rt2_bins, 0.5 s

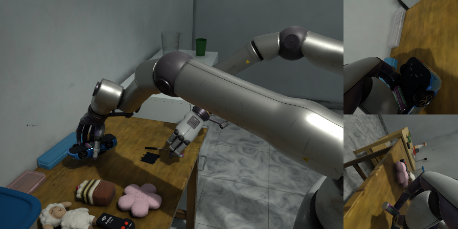R 553 200 47, 41 42 -81, -54 83 15, 0, tips 16 40 136, 23 63 137, 5 32 81, -11 28 70. L 727 418 55, -10 34 -94, -98 11 14, 66, tips 17 0 138, 25 -83 138, 5 -83 138, -15 -85 134. Camera -81 667 612, 71 -52 -47, -59 -81 0

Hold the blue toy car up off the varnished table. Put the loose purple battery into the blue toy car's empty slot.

0 125 133 115 128 128 106 255 128 128 128 128 127 127 128 128 128 128 128 128 117 122 118 134 105 197 131 127 128 128 128 128 128 128 128 128 128 128 128
